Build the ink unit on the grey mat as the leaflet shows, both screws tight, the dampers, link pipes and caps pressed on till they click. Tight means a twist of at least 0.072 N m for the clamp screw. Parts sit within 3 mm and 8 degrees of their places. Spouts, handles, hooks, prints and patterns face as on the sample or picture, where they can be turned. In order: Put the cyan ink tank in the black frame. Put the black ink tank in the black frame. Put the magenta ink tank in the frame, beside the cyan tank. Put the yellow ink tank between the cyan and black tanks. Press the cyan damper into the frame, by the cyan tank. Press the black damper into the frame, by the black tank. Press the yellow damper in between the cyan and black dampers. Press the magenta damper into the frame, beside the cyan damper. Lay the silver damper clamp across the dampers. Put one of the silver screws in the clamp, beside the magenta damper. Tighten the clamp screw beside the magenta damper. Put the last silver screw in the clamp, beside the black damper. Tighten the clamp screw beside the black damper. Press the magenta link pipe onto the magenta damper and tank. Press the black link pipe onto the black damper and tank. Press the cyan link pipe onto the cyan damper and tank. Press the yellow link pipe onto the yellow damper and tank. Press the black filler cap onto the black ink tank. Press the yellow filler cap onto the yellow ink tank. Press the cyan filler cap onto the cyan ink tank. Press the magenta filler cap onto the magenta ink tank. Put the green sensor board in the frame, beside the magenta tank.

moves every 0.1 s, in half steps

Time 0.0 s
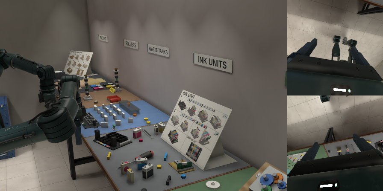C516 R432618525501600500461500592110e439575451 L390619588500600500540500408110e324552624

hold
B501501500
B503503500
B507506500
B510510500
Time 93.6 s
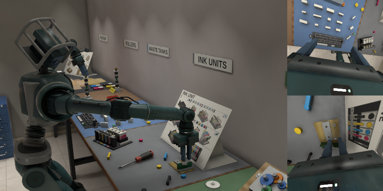C516 R544669571500600500588500548020e475597546 L403600743536593498538484409110e329600752

R500526500
R500514500
hold
hold
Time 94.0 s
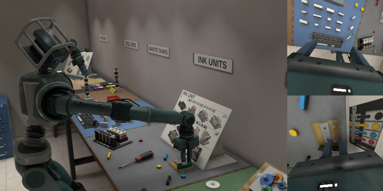C516 R544673571500600500588500547020e475599547 L403600743536593498538484409110e329600752

R500500500500500500480
hold
hold
hold
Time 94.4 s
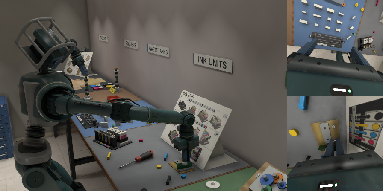C516 R544673571500600500588500547008e475599547 L403600743536593498538484409110e329600752

hold
hold
R496482502500496500500
R490464507500490500500e495474485
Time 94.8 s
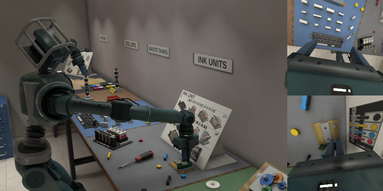C516 R544670571500600500587500549008e475599546 L403600743536593498538484409110e329600752

R465462524500470500500e487468471
R435472541501448502500
R416480552499434503500
R409482557499430503500
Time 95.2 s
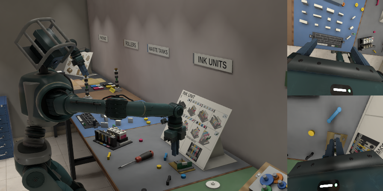C516 R530664580500600499562501579008e471593538 L403600743536593498538484409110e329600752

R408486560501430502500
R410488559501428502500
R410488559501428502500
R410486559499428503500e497484497
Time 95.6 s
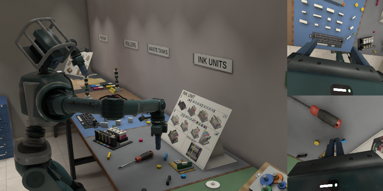C516 R511662593500600499514501599008e468591534 L403600743536593498538484409110e329600752

R410486559499430503500
R410488559499430503500
R410488559501430502500
R409488557500428500500
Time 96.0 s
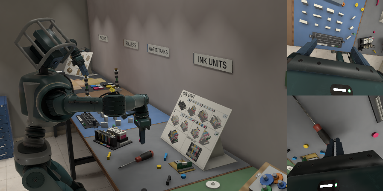C516 R492659605500600498463502593008e469589536 L403600743536593498538484409110e329600752

R409488557500428500500
R410488559498430501500
R412488558499430503500e523482553
R412488558501430502500
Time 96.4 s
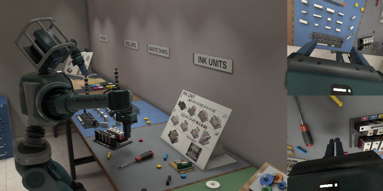C516 R473656618501600497421503561008e474586545 L403599743536593498538484409110e329600752

R415488555500434500500
R420490551500438500500
R437492541500450500500
R456494528500464500500
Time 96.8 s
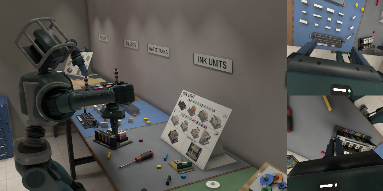C516 R457654628503600497403504524008e478584558 L403600743536593498538484409110e329600752

R478496514500482500500
hold
R501500502501500502500
hold
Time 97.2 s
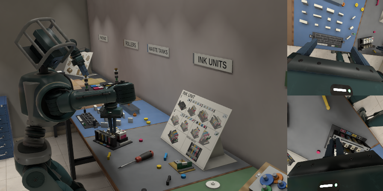C516 R456654629503600498402503519008e478584561 L403600743536593498538484409110e329600752

R500500500
R500502500
R501512497499500498500
R501520497
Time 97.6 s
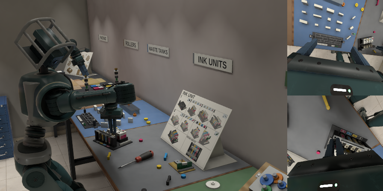C516 R456656629503600497402504519008e479584561 L403600743536593498538484409110e329600752

R499520498
R500516500
R500514500e500500509
R500512500
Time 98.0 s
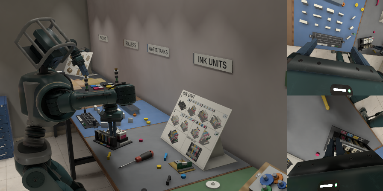C516 R456659629503600497402504519008e479586562 L403599743536593498538484409110e329600752

hold
R500506500
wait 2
R500504500
R500502500
hold
R503502501
R503504501
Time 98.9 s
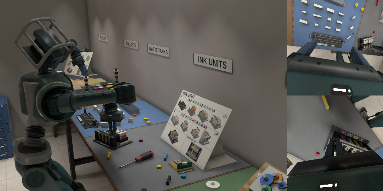C516 R456659629503600497402504519008e479585562 L403600743536593498538484409110e329600752

R500506500
hold
hold
R500500500498500501500
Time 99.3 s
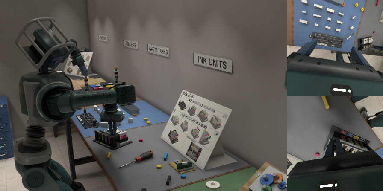C516 R456660629503600497402504519008e479586562 L403600743536593498538484409110e329600752

hold
hold
R500504500
R500506500500500500510
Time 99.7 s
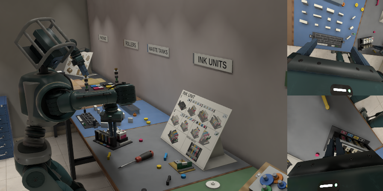C516 R456660629503600497402504519008e479586562 L403599743536593498538484409110e329600752

R500506500500500500507
hold
hold
hold
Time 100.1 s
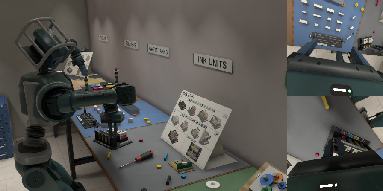C516 R456661629503600496402504519015e479586563 L403600743536593498538484409110e329600752

R499500498503500503500
R499498498507500506500
hold
R500500500503500503500
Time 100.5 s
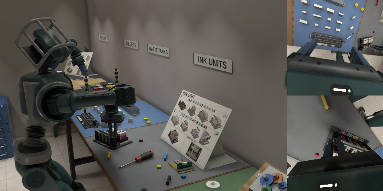C516 R456660629500600500402500519015e479587560 L403599743536593498538484409110e329600752

hold
hold
R500500500500500500493
hold
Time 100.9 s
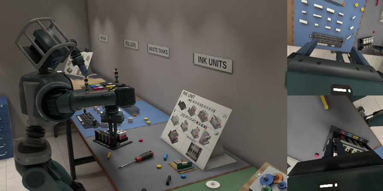C516 R456660629500600500402500519009e479587559 L403600743536593498538484409110e329600752

hold
hold
hold
R500500500500500500497
R500502500500508500500
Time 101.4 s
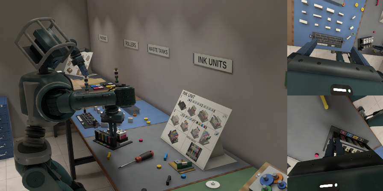C516 R456660629500600500402500519008e479587559 L403600743536593498538484409110e329600752

R500502500498546501500
R500502500498586501500
R500502500497606499500
R502504499497606499500e501498502
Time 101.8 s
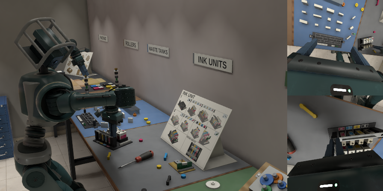C516 R455660629500600500430500571008e479588559 L403600743536593498538484409110e329600752

R502504499500582500500
R502504499500556500500
R501504497498540501500
R501504497498538501500
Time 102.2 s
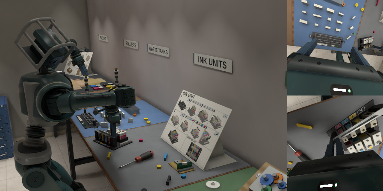C516 R456660629500600500464500593008e479588559 L403600743536593498538483409110e329600752

R501504497498538501500
R501504497498542501500
R499504498498566501500
R499504498498594501500e500498500
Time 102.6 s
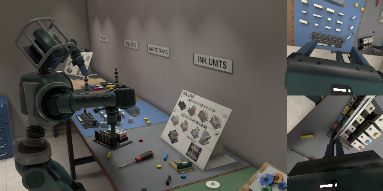C516 R456660629500600500504500600008e479588559 L403600743536593498538484409110e329600752

R499502498498608501500
R499502498498610501500
R499504498498610501500
R499504498498606501500
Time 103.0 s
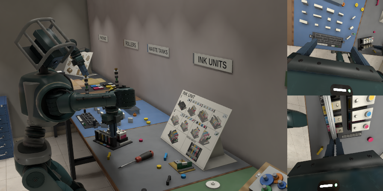C516 R456660629500600500574500567008e479589559 L403600743536593498538484409110e329600752

R499504498498582501500e500498504
R499504498498554501500
R497504499498540501500
R497504499500536500500
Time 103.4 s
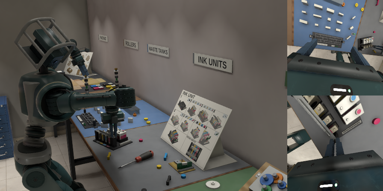C516 R456660629500600500595500532008e479588559 L403600743536593498538484409110e329600752

R497504499500536500500
R497504499501542502500
R497504499499566503500
R499504498498594501500
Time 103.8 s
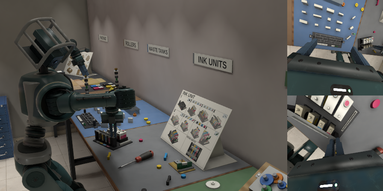C516 R456661629500600500600500492008e479589559 L403600743536593498538484409110e329600752

R499502498498606501500e499500503
R498502501498610501500
R498504501498610501500
R498504501500606500500
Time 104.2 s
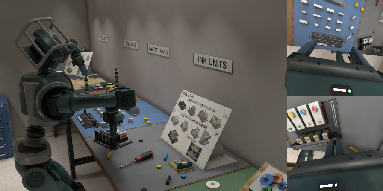C516 R456660629500600500564500423008e479590559 L403600743536593498538484409110e329600752

R497504499500582500500
R498504501500554500500e501498497
R498504501500538500500
R499504503500536500500
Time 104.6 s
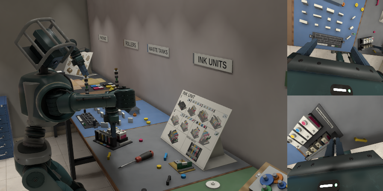C516 R456660628500600500528500404008e479590559 L403600743536593498538484409110e329600752

R499504503501536502500
R499504503501540502500
R499504503500566500500
R498504501500594500500e500500500
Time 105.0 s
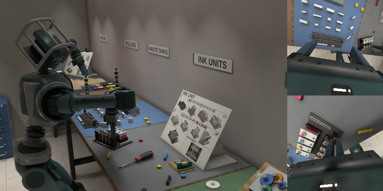C516 R456661629500600500487500401008e479590559 L403600743536593498538484409110e329600752

R500504500500606500500
R500504500498602501500
R501504502498566501500
hold
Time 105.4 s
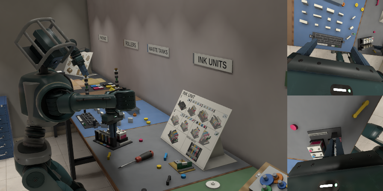C516 R456661629500600500435500424008e479591559 L403599743536593498538484409110e329600752

hold
hold
R502502499502500499507
R502500499502492499500
R500500500500454500500
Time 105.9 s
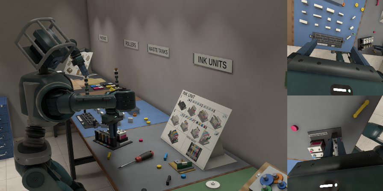C516 R456661629500600500436500423015e479591558 L403600743536593498538484409110e329600752

R501498502500414500500e501492506
R501500502502394499500
R500500500502392499500
R499500498502390499500
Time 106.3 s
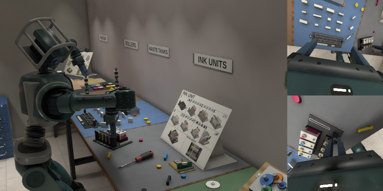C516 R456661629500600500500500400015e479590559 L403600743536593498538484409110e329600752

R500500500502390499500e499494503
R500500500502390499500
R500500500500390500500
R500500500500390500500
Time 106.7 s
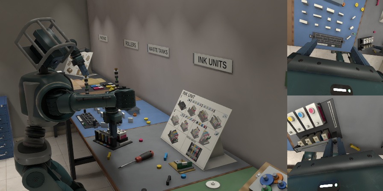C516 R456661629500600500572500431015e479590559 L403600743536593498538484409110e329600752

R500500500502390499500e499494503
R500500500503390501500
R500500500501390502500
R500500500500390500500
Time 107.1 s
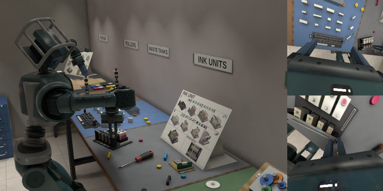C516 R456661629500600500600500504015e479589559 L403599743536593498538484409110e329600752

R500500500502390499500e500494500
R500500500502390499500
R500500500502390499500
R500500500500390500500
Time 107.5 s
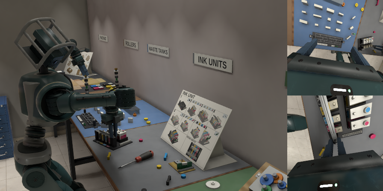C516 R456661629500600500567500575015e479589559 L403600743536593498538484409110e329600752

R500500500500390500500e501494497
R500500500501390502500
R500500500503388501500
R500500500502390499500e500496500
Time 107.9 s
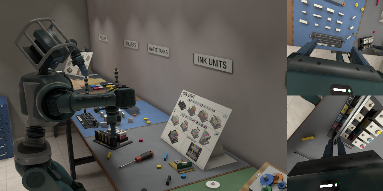C516 R456661629500600500492500600015e479589559 L403600743536593498538484409110e329600752

R500500500502390499500
R501500502502390499500
R500500500500390500500e501496502
R500500500500390500500
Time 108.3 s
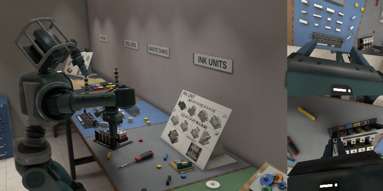C516 R456661629500600500423500563015e479588559 L403599743536593498538484409110e329600752

R500500500502398499500
R500502500500434500500
R500500500500474500500
hold
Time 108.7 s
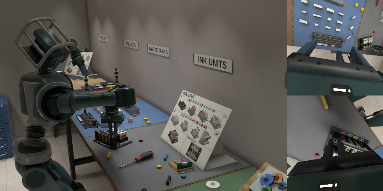C516 R456661629500600500402500519015e479588559 L403600743536593498538484409110e329600752

hold
hold
hold
hold
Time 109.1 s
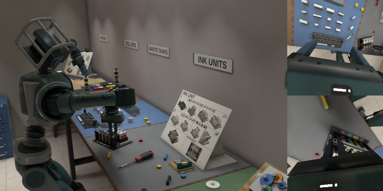C516 R456661629500600500402500519015e479588559 L403600743536593498538484409110e329600752

R500500500500500500493
hold
hold
hold
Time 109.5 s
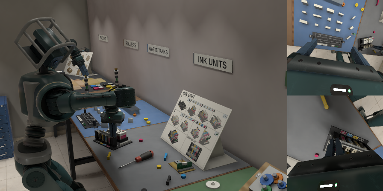C516 R456661629500600500402500519005e479588559 L403600743536593498538484409110e329600752

R500500500500514500500
R500500500500554500500e499496503
R500500500498592501500
R500500500498606501500
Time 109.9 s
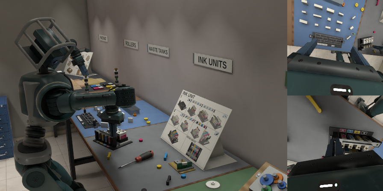C516 R456660629500600500415500552005e479588559 L403600743536593498538484409110e329600752

R500500500498608501500
R500500500500610500500e499498498
R500500500499612498500
R500500500497610499500
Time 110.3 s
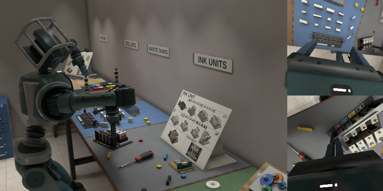C516 R456661629500600500479500598005e479588559 L403600743536593498538484409110e329600752

R500502500498610501500
R500500500500610500500e499500498
R499500498500610500500
R500500500500610500500
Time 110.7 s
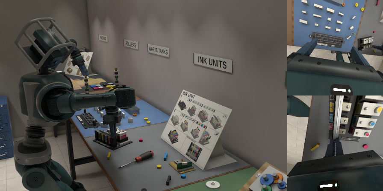C516 R456661629500600500555500583005e479589559 L403600743536593498538484409110e329600752

R500500500498610501500
R500500500498610501500e501498497
R500500500498610501500
R500500500499610498500
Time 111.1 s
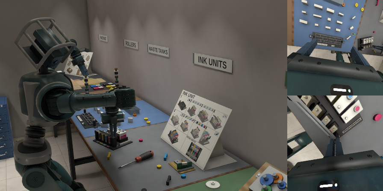C516 R456661629500600500598500518005e479589559 L403599743536593498538484409110e329600752

R500502500499610498500
R500502500498610501500e501500497
R500500500498610501500
R500500500498610501500
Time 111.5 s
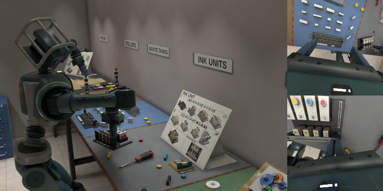C516 R456661629500600500581500441005e479590559 L403599743536593498538484409110e329600752

R500500500500610500500e499502498
R502500499499610498500
R500500500497610499500
R500500500498610501500e500502500
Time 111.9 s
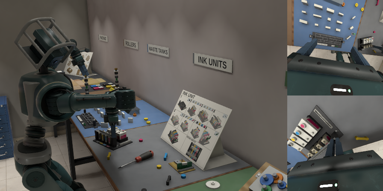C516 R456661628500600500514500401005e479591559 L403600743536593498538484409110e329600752

R501500502500610500500
R500500500500610500500
R500500500498596501500
R500500500498556501500e501496502
